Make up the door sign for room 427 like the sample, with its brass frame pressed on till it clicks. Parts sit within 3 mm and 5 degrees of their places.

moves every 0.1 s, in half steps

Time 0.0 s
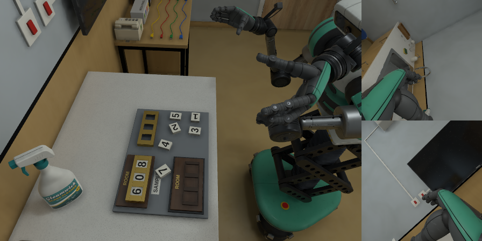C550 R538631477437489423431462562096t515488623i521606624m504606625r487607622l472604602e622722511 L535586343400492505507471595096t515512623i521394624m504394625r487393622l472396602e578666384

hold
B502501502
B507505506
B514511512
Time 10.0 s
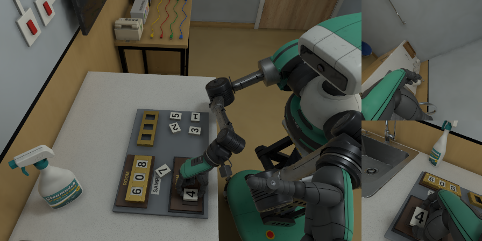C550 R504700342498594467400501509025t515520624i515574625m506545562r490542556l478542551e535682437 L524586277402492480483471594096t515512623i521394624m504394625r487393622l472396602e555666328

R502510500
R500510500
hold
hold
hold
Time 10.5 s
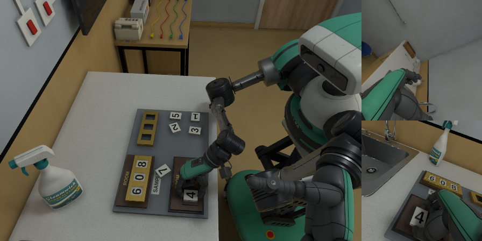C550 R504701342498594467400501508025t515520624i516574625m506545562r490542556l478542551e535683437 L524586277402492480483471594096t515512623i521394624m504394625r487393622l472396602e555666328

hold
R500504500t500506499i500494499
Rt500501500i500500501
Rt500499500i500501500
R500502500t500498500i500502500
R500500500t500498500i500502500
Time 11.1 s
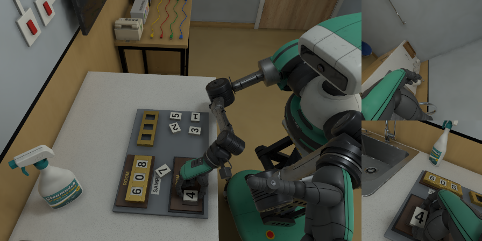C550 R504702342498594467400501509028t515518624i516576625m506545562r490542556l478542551e535683437 L524586277402492480483471594096t515512623i521394624m504394625r487393622l472396602e555666328

R500494500t500497500i500503500
R502480500500498500500t500493500i500506500m500499504r500500503l500499503
R501466504500494500500t500494500m500498507r500499504
R496458521500476500500m500499508r500497504l501498506
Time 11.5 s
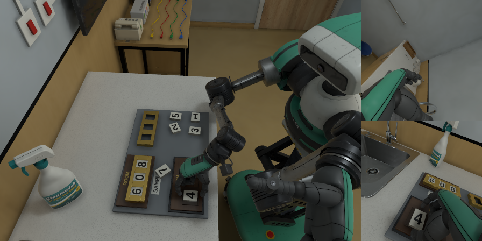C550 R504697343499594467400501505036t515512624i516582625m506543567r490542559l478541553e534682437 L524586277402492480483471594096t515512623i521394624m504394625r487393622l472396602e555666328

R489458543500460500500i499500500m500500507r500499505l501499503
R483472565500448500500m500500505e487498593
R480486578500442500500r500500504l500500502
R479494584500438500500r500500502
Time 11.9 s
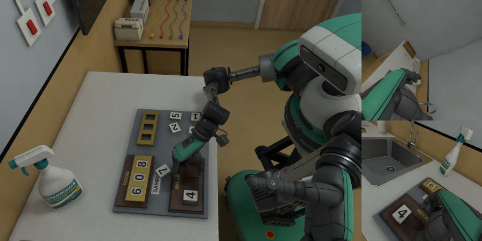C550 R502693354510594469403501474036t515511624i515582625m506543573r490541563l478540556e532681453 L524586277402492480483471594096t515512623i521394624m504394625r487393622l472396602e554667328

R481496582500438500500m500500501r500500502
R481500582500440500500r500500502l500500502
R481500582500440500500
R481500582500440500500
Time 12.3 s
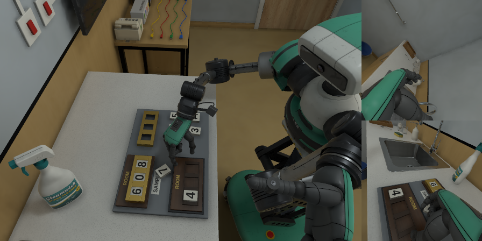C550 R498692373523594476427501432036t515511624i515582625m506543574r490540566l478540559e535683470 L524586277402492480483471594096t515512623i521394624m504394625r487393622l472396602e554666328

R480500580500440500500
R481500582500440500500l501499500
R480500580500438500500
R482500579500438500500
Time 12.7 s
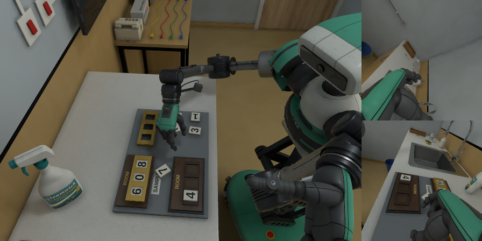C550 R495692390531594488461501408036t515511624i515582625m506543574r490540566l479539559e537682476 L524586277402492480483471594096t515512623i521394624m504394625r487393622l472396602e554666328

R482500579502440500500
R482500579502440500500
R484504577500440500500
R488512566500446500500
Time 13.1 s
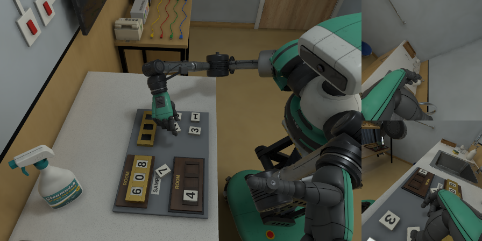C550 R491693407534594500502500400036t515511624i515582625m506543574r490540566l479539559e535679475 L524586277402492480483471594096t515512623i521394624m504394625r487393622l472396602e554666328

R489522554502456500500
R495526532502468500500
R499526515502478500500
R501516504
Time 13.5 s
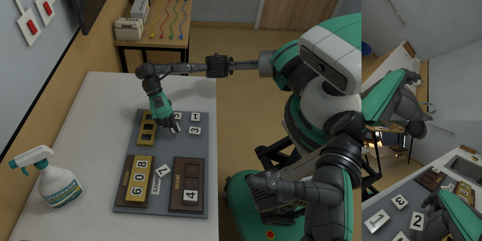C550 R490697413533594507521500402036t515511624i515582625m506543574r490540566l479539559e534678472 L524586277402492480483471594096t515512623i521394624m504394625r487393622l472396602e554666328

R500506500
hold
hold
R500506498500500502500
R501514496501498504500
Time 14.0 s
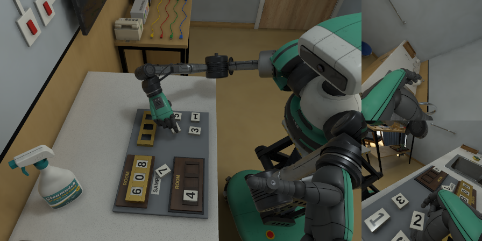C550 R490699413533594508522501403036t515511624i515582625m506543574r490540566l479539559e534678471 L524586277402492480483471594096t515512623i521394624m504394625r487393622l472396602e554666328

R502522498
R500522498
R500520500
R500516500
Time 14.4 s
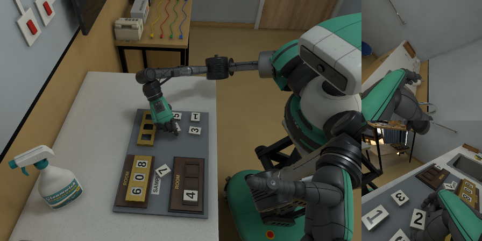C550 R490702412532594509523502403036t515511624i515582625m506543574r490540566l479539559e534680471 L524586277402492480483471594096t515512623i521394624m504394625r487393622l472396602e554666328

hold
hold
hold
Rt500506500i500494500
Rt500511500i500489500
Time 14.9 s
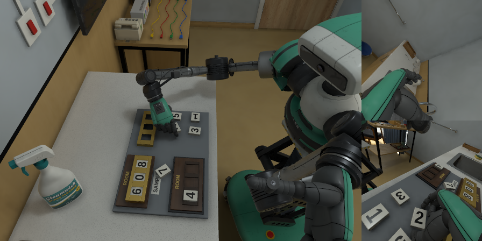C550 R490704412532594509523501403035t515512624i515581626m506543574r490540566l479539559e535680471 L524586277402492480483471594096t515512623i521394624m504394625r487393622l472396602e554666328

Rt500503500i501497500r500500499
Rt500508499i501493499m500500498r500500498l500501499
Rt501511498i502489498m500500497r500500497l501500497
Rt501512498m500500497r500500497l501500497
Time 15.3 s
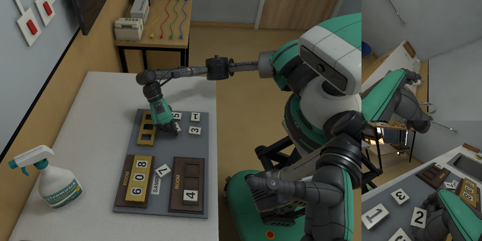C550 R490704412532594509523501403025t515519624i515574625m506543573r490540565l479539558e535680471 L524586277402492480483471594096t515512623i521394624m504394625r487393622l472396602e554666328

R502490500500502500500i501489498m500500497r500500497l501500497
R502474500500504500500m500500497r500500497
R503460493500516500500m500500497r500500497l500500498e499486515
R504452483500536500500i501489498m500500497r500500497l500500498
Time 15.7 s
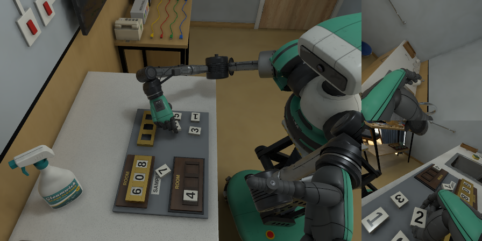C550 R491700412532594508519501402025t515519624i515574625m506543569r490540561l479539555e534679473 L524586277402492480483471594096t515512623i521394624m504394625r487393622l472396602e554666328

R509458467500554500500
R516470450500562500500m500500497r500501497l500501498
R518482441500564500500
R519492437498566500500m500500497
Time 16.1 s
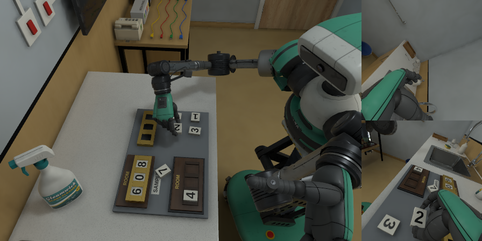C550 R492694404533595497484502401025t515519624i515574625m506544566r490540558l479540553e537680479 L524586278402492480483471594096t515512623i521394624m504394625r487393622l472396602e554666328

R521498434498566500500
R521500434498566500500m500501498r499501499l500501499
R521498434500566500500
R521498436500566500500
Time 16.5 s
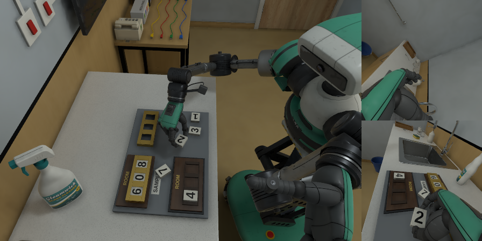C550 R496693390527595483442502419025t515519624i515574625m507544563r490541557l479541552e539683481 L524586277402492480483471594096t515512623i521394624m504394625r487393622l472396602e554666328

R523498434498564500500r500501499l500501499
R523500434498564498500
R521500434500566498500
R520500432500566500500
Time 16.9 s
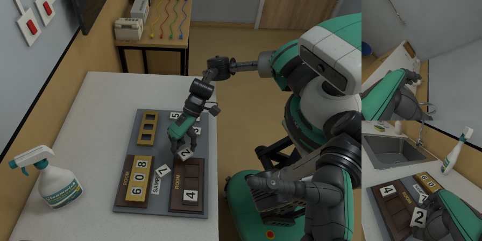C550 R500693375516595472409502458025t515519624i515574625m506545563r490542556l478542551e536683474 L524586278402492480483471594096t515512623i521394624m504394625r487393622l472396602e554666328

R520498432500566500500e477488413
R522500432500566500500
R519502437500562500500
R518510443500556500500e496486405
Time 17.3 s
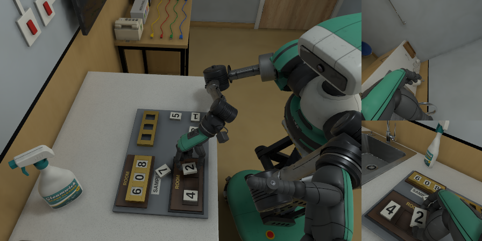C550 R503693362503595468400502497025t515519624i515574625m506545563r490542556l478542551e532681454 L524586277402492480483471594096t515512623i521394624m504394625r487393622l472396602e554666328

R514516460500542500500e496478433
R508524478500526500500e495476468
R503524493500512500500e496484493
R500512500500504500500
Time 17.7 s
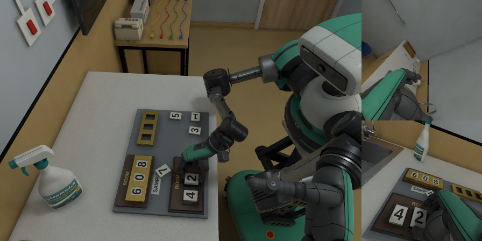C550 R505698355494595468403502523025t515519624i515574625m506545563r490542556l478542551e532678446 L524586277402492480483471594096t515512623i521394624m504394625r487393622l472396602e554666328

hold
hold
hold
R502502500502498500500e498494502
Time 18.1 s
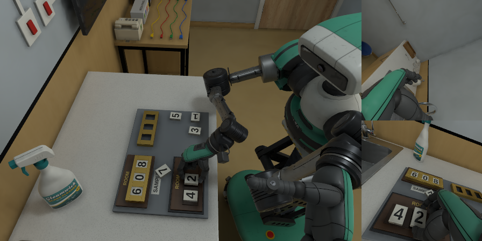C550 R505698355494595469403502524025t515519624i515574625m506545563r490542556l478542551e532677446 L524586277402492480483471594096t515512623i521394624m504394625r487393622l472396602e555666328

R502506498502496502500e497488503
R502510498e495486505
R500512500500498500500e495490507
R500512500e499496504
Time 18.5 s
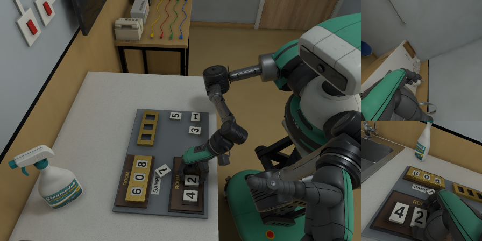C550 R505700355494595469402501522025t515519624i515574625m506545563r490542556l478542551e531675447 L524586277402492480483471594096t515512623i521394624m504394625r487393622l472396602e554667328

R500510500
hold
hold
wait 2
R500504500t500506499i500495499
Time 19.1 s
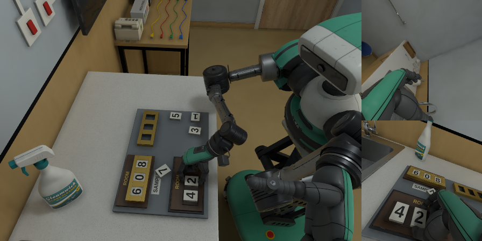C550 R505701355494595469402501522025t515519624i515574625m506545563r490542556l478542551e531675447 L524586277402492480483471594096t515512623i521394624m504394625r487393622l472396602e555666328

Rt500501500i500500501
Rt500499500i500501500
Rt500498500i500501500
R500500500t500497500i500502500
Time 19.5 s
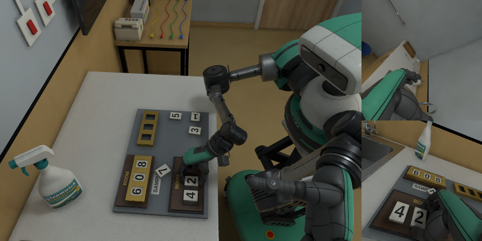C550 R505702355494595469402501522028t515517624i515576625m506545563r490542556l478542551e531675447 L524586277402492480483471594096t515512623i521394624m504394625r487393622l472396602e555666328

R500496500t500497500i500503500
R500482500500498500500t500496500i500504500
R498468502500494500500m500500501
R489460506498478500500m500499505r500498503l500499501
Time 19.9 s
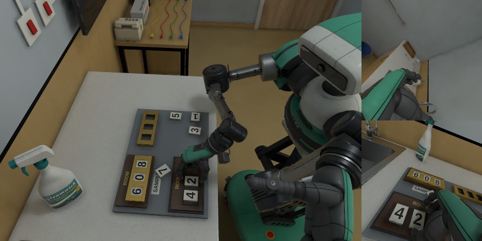C550 R505698355495595469402501518034t515514624i515580625m506544563r490542556l478542551e531674447 L524586277402492480483471594096t515512623i521394624m504394625r487393622l472396602e554666328

R474462512498460500500m500500506r500498506l501498505
R457472519498448500500m500500506l500498504
R446482526496444499500m500500506l501498506e500496567
R440492527496442499500m500499505r500500502e503500563
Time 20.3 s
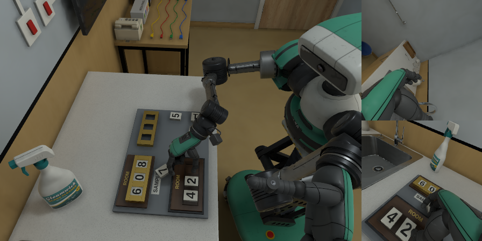C550 R496693359507594468402502482034t515513624i515580625m506544572r490540562l478539557e530673458 L524586277402492480483471594096t515512623i521394624m504394625r487393622l472396602e554666328

R438496528496440499500r500500502l501500504e506502548
R440500525496440499500r500500502l500500502
R442506525495442497500r500500502
R449514521495450497500r500500502
